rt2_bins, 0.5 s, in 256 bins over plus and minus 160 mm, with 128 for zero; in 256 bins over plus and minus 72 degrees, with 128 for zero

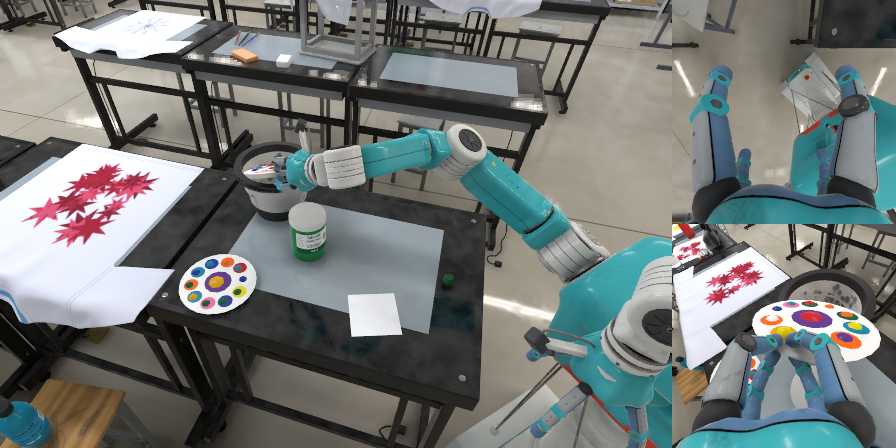R 562 -676 1045, 26 -83 -50, -65 24 -72, 14, tips 0 -11 122, 12 0 122, 0 16 122, -15 0 123. L 418 -34 1049, 0 0 -100, 0 -100 0, 126, tips 0 73 123, 73 0 123, 0 -73 123, -73 0 123. Camera 803 6 1563, -35 -64 -68, -88 47 1

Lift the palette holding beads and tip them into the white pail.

0 127 126 131 131 127 128 255 128 127 128 129 128 128 128 128 128 128 128 128 128 128 128 128 128 128 0 128 128 128 128 128 128 128 128 128 128 128 128
